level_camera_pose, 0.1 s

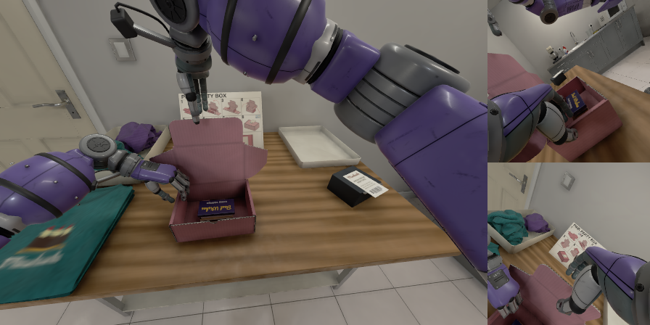R -118 134 391, 0 100 2, -27 -3 96, 50, tips 15 14 124, 21 79 125, 4 79 125, -12 80 121. L -200 371 333, 27 96 2, -96 27 -6, 23, tips 15 -28 125, 21 -67 125, 4 -65 126, -12 -66 122. Base. Camera 463, 0 59 81, 100 0 0
R471534348500600502473497596050t500500500i500500500m500500500r500500500 L450593333527596502404527494023t500500500i500500500m500500500r500500500 B500500500

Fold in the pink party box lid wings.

R470537348500600503473497596050 L450599334527596502404527494014t500496500i500504500m500505499r500506500
